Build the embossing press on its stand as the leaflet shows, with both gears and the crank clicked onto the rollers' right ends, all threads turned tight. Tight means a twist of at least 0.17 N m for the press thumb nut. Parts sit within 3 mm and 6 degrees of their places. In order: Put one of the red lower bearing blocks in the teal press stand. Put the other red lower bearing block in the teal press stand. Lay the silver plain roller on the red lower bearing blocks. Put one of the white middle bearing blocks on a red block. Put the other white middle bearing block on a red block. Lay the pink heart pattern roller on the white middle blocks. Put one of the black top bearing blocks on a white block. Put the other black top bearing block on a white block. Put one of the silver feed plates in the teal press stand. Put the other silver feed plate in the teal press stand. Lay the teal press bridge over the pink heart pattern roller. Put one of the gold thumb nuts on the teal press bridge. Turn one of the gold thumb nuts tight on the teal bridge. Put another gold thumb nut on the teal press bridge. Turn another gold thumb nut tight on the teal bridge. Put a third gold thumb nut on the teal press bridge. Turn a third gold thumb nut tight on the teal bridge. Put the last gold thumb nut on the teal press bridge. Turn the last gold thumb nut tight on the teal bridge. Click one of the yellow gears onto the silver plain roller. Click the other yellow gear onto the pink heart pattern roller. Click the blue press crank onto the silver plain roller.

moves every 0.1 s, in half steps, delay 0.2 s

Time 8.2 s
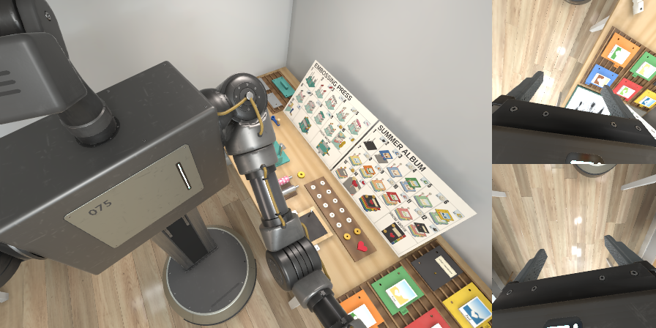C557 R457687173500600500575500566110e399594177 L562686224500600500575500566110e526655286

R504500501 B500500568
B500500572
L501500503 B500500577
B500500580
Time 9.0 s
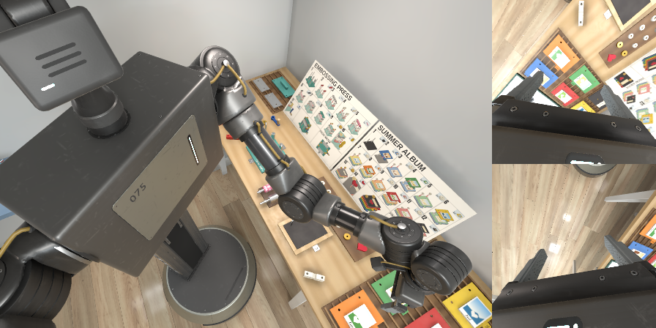C557 R516688196500600500543500590110e465594176 L592686284500600500543500590110e534655328

B500500588
R500498503 B500500589
B500500588
B500500588
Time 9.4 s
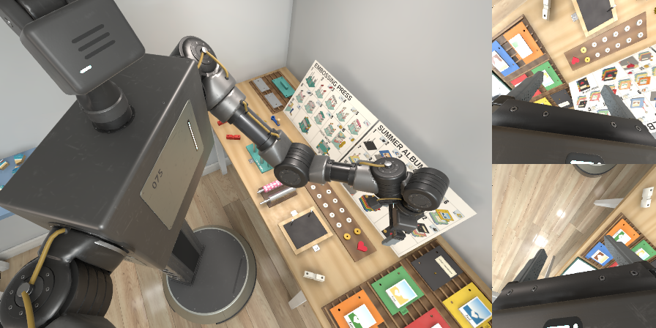C557 R547688221500600500518500598110e502594189 L598686326500600500518500598110e531655354

B500500587
B500500583
B500500581
B500500578
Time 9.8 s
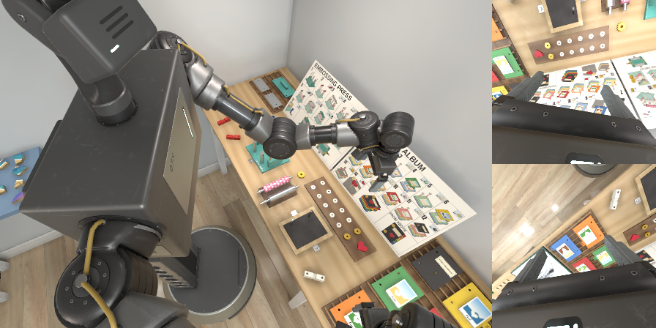C557 R570688253500600500493500600110e534594211 L593686367500600500493500600110e521655377

B500500576
B500500571
B500500566
R498500498 B500500560
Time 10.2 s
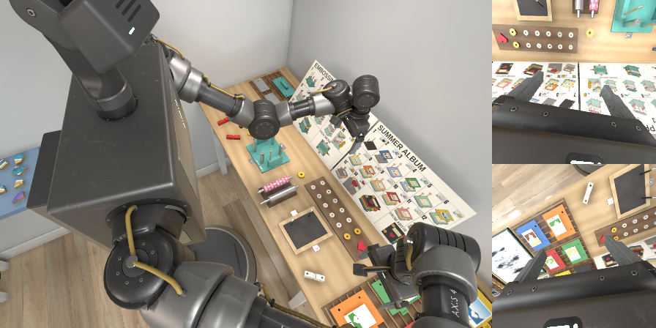C557 R583688285500600500471500596110e557594236 L581686401500600500471500596110e507655395

B500500556
B500500550
R500498498 L500498498 B500500544
R500498498 L500500498 B500500538
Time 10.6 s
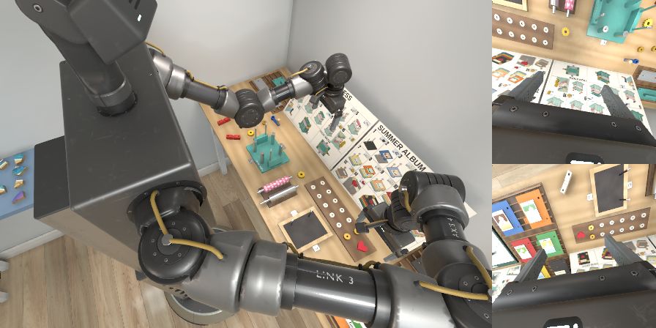C557 R588688309500600500456500590110e570594257 L567686424500600500456500590110e495655407

B500500531
L500500498 B500500524
R500500496 B500500517
L503498496 B500500511
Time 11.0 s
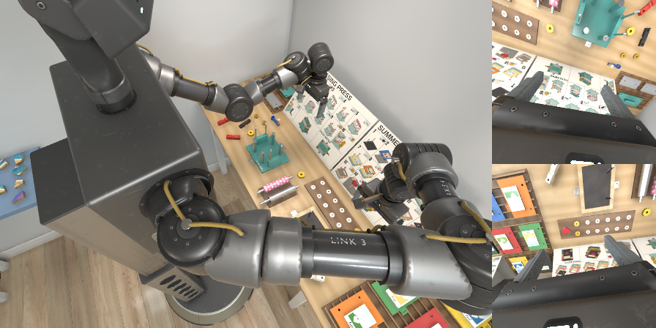C557 R589687324500600500448500585110e576594270 L557686436500600500448500585110e488655412

R499500496
R498500498
hold
hold
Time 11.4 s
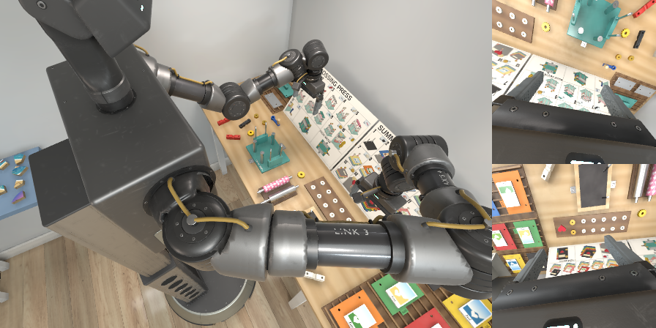C557 R589687326500600500446500584110e577594272 L555686438500600500446500584110e486655413

hold
hold
hold
L501496504504502499500
L507490509510504498500
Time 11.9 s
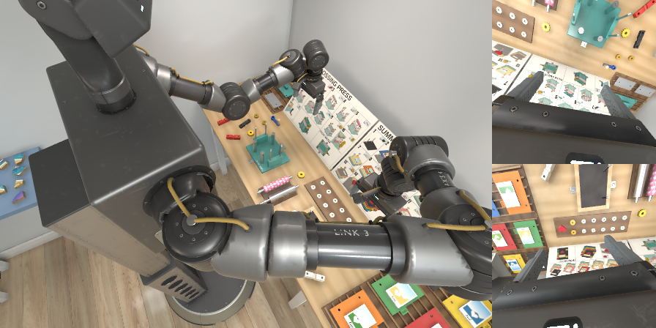C557 R589687326500600500446500584110e577594272 L555686438500600500446500584110e486655413

L510484516515504496500
L513478520521506495500
L516474527527510494500
L520470527531514493500
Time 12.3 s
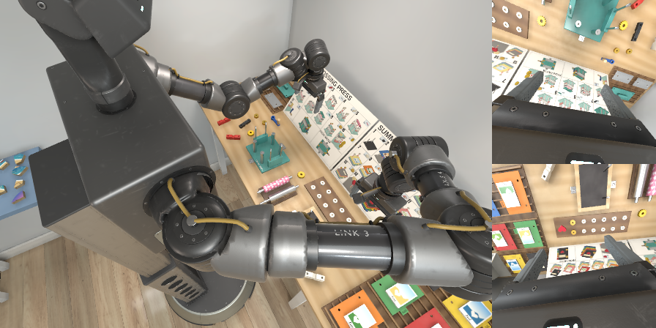C557 R589687326500600500446500584110e577594272 L558682441503599513450490586110e486655415

L522466528536516491500
L525464524540518492500
L525464522544522493500
L526466516546526493500
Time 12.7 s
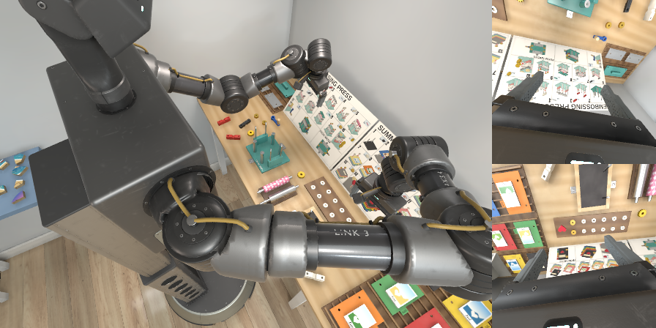C557 R589687326500600500446500584110e577594272 L562677446510593534458473586110e485653421

L523474512547530495500
L521482505547534497500
L522492499547542499500
L523506493544552503500
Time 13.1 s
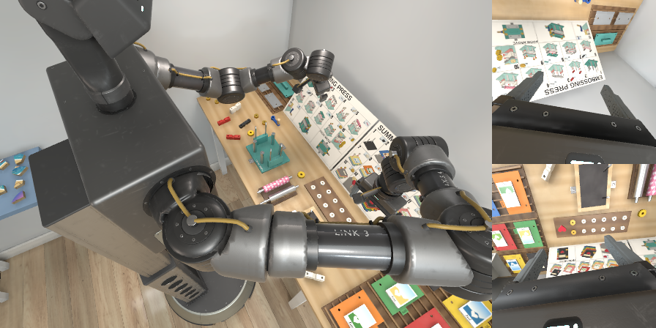C557 R589687326500600500446500584110e577594272 L567671448525574562477442578110e482651430

L529514484543570509500e479474559
L534518477536586516500e480458568
L526512476529592521500e478442580
L503512482524590526500e468430588
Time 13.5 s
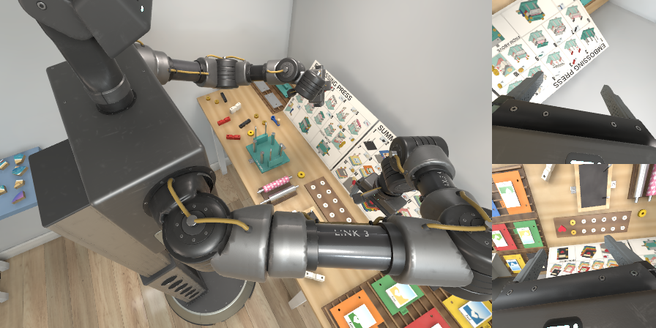C557 R589687326500600500446500584110e577594272 L573673446550559564512423563110e478645442

L469520493521584532500e458420593
L432536506519576537500e448414591
L398554519513564545500e443416584
L370566529509554550500e438418575
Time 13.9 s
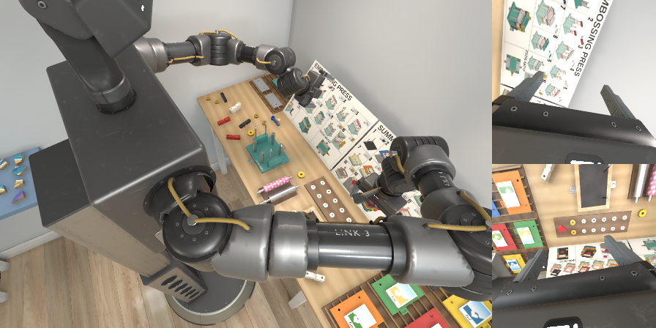C557 R589687326500600500446500584110e577594272 L568678444567564538557423528110e470629460

L347568537502546555500e433422565
L328566540497538558500e430426558
L320556539494528556500e432432548
L319546535490522553500e436442537
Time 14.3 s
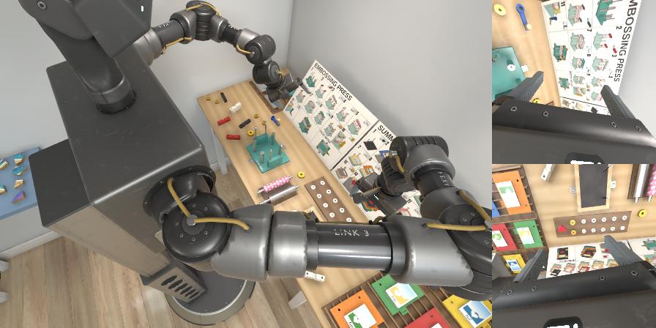C557 R589687326500600500446500584110e577594272 L532693452545587519589454500110e456614474

L328534526487516549500e437454531
L339522518485510544500e444458524
L361512509486506538500e455464517
L384506505487504532500e464470513
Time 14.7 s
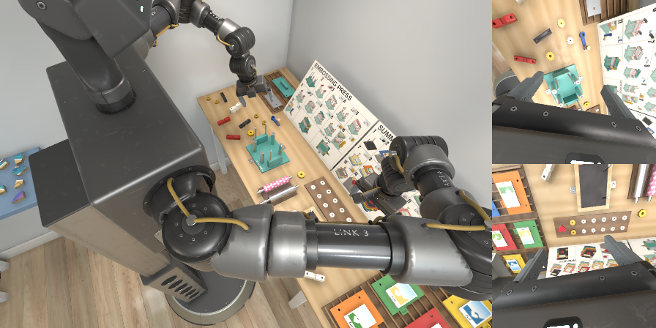C557 R589687326500600500446500584110e577594272 L498700457516598507599484493110e443604481

L413502501490504525500e470482510
L439500499491502517500e481488505
L468500497495500509500
L488500498
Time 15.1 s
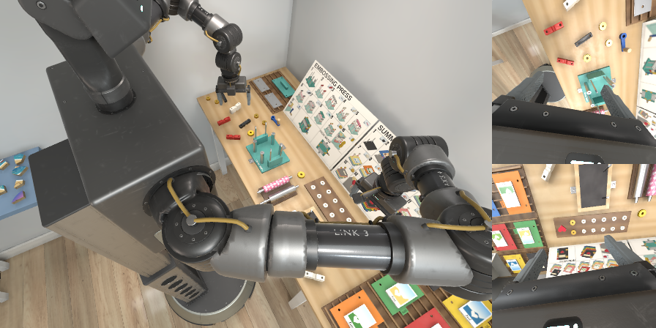C557 R589687326500600500446500584110e577594272 L482701457502600501600498492110e436600483

hold
hold
hold
hold
R500502500 L500502500
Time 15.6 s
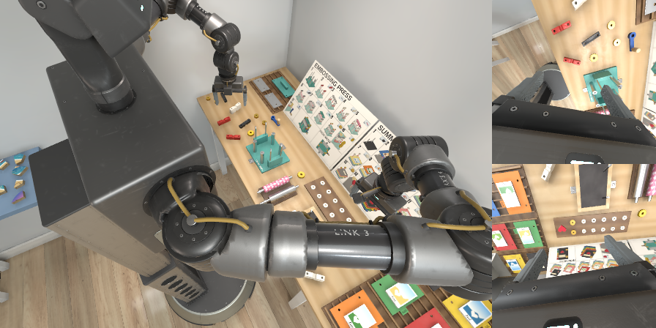C557 R589687326500600500446500584110e577594272 L480701457500600500600500492110e435599483

R500512500e500514500 L500512500e502512500
R500526500e500528500 L500526500e502526500
R500540500e500540500 L500538500e502540500
R500548500e500546500 L502548500e502548500
R500558500e500554500 L500558500e502556498
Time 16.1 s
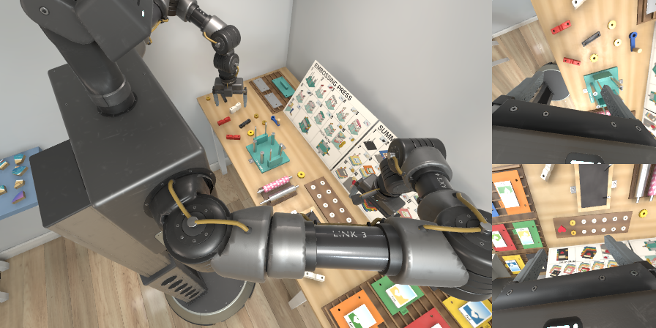C557 R589691326500600500446500584110e577599272 L480705457500600500600500492110e436604483

R500556500e500552500 L500556500e502554500
R500552500e500550500 L498552500e502552500
R500546500e500548500 L500546500e500548500
R498544500e500546500 L498544500e500546500
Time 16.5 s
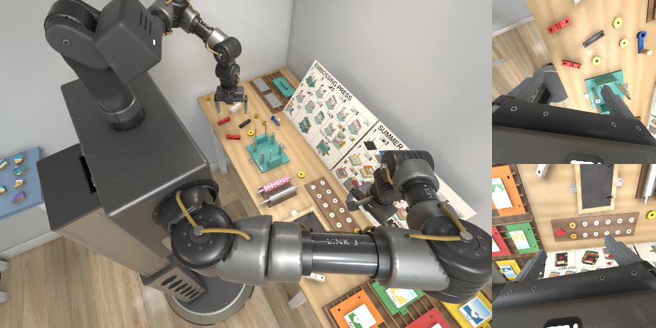C557 R589703326500600500446500584110e577610272 L480716457500600500600500492110e436615483

R500542500e500544500 L500542500e500544500
R500544500e500544500 L500544500e502544500
R500544500e500544500 L500546500e502546500
R500546500e500546500 L500546500e500548500
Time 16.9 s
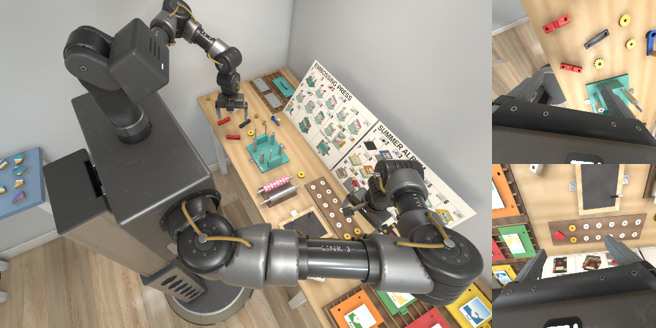C557 R589712326500600500446500584110e577619272 L480725457500600500600500492110e436624483

R500546500e500546500 L500544500e500546500
R500546500e500548500 L500546500e500546500
R498542500e500546498 L500544500e500546500
R500536500e500538498 L500536500e500540500
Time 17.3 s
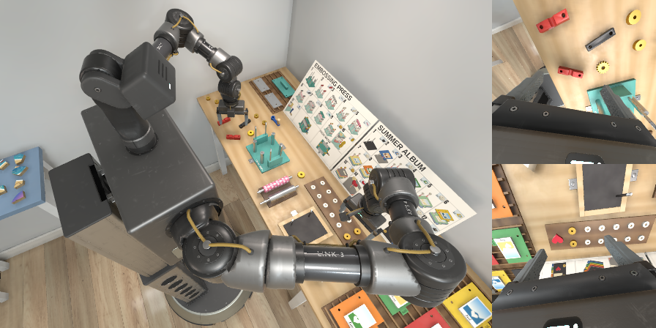C557 R589722326500600500446500584110e577629272 L480735457500600500600500492110e436634483

R500524500e500528498 L500524500e500528502
Le500514500
hold
hold
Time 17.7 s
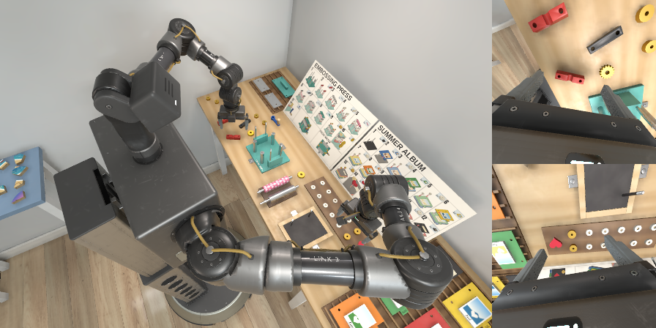C557 R589728326500600500446500584110e577635272 L480741457500600500600500492110e436640483

hold
hold
E502500
E519500
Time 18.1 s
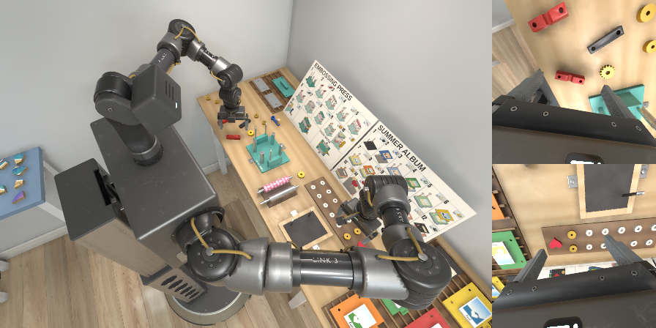C557 R589728326500600500446500584110e577635272 L480741457500600500600500492110e436640483

E548500
E581500
E602500
E604500
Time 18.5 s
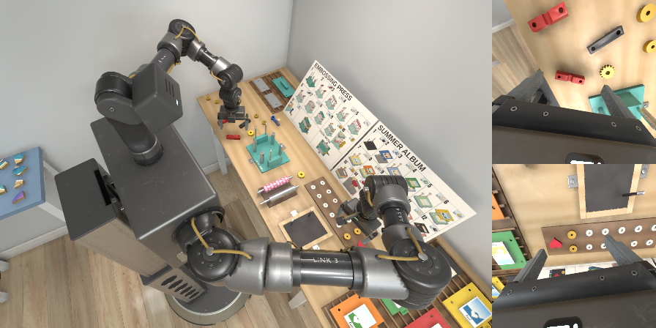C557 R589728326500600500446500584110e577635272 L480741457500600500600500492110e436640483

E586500
hold
hold
hold
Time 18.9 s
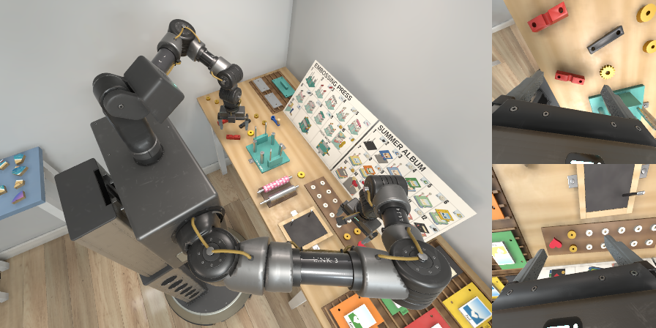C557 R589728326500600500446500584110e577635272 L480741457500600500600500492110e436640483

hold
hold
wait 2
R492500491 L497508497500502500476
R481500479500496500476 L495520493
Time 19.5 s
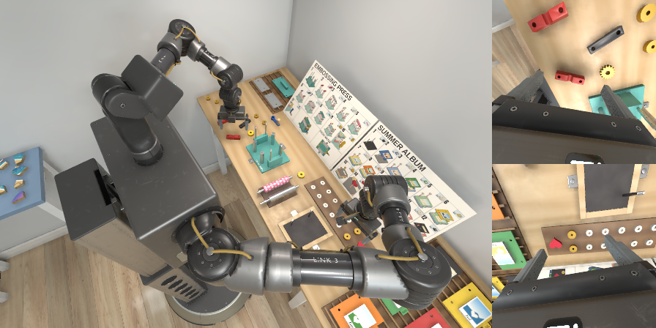C557 R589728326500600500446500584110e577635272 L480741457500600500600500492110e436640483

R465502461500486500500 L490534484
R449504445500476500500 L487544478
R433506428500462500500 L490546484
R422508416500452500500e480498419 L497542492
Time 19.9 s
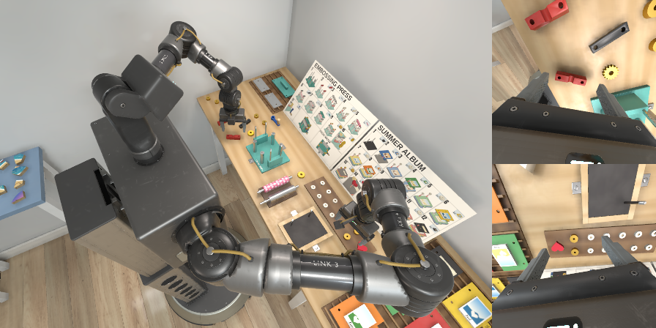C557 R584728321500600500441500581087e576635264 L479746455500600500600500491086e437644483

R417512412500448500500 L500530500
R416516411499448502500 L500520500500500500460
R422520419499452502500 L500508500500500500460
R431524427500456503500 L500504500500500500460
